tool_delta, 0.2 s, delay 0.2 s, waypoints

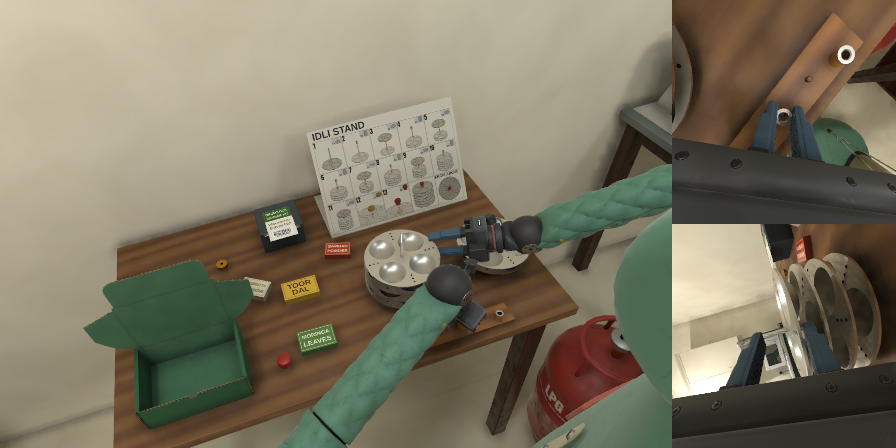R 160 867 777, -98 19 11, 19 98 -2, 44. L 205 954 620, 26 93 25, 69 0 -72, 16. Base. Camera 991, -6 71 71, 100 9 0

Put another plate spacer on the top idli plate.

R500503484501500501499 L509495479501500500485 B500500500
